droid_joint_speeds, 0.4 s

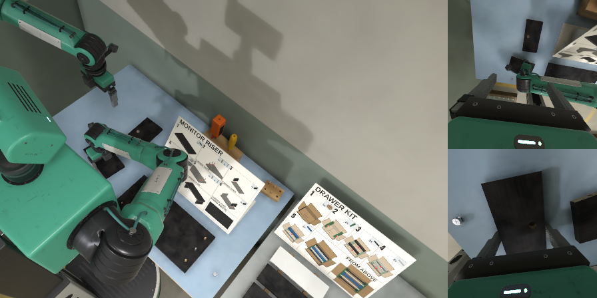R joints 55 -17 -114 70 61 -69 20, 340 226 15, 0 0 -100, 99 -17 0, 94. L joints 109 60 -112 133 93 -80 71, 419 249 379, 0 0 -100, -1 -100 0, 110. Torso joints 849. Base. Camera 12 -444 1378, 46 21 -86, 62 -77 14

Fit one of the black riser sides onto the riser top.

[0.09, 0.03, 0.07, 0.17, 0.03, -0.11, 0.06, 0.24, 0.00, 0.00, 0.00, 0.00, 0.00, 0.00, 0.00, 0.00, 0.000, 0.000, 0.000, 0.000]
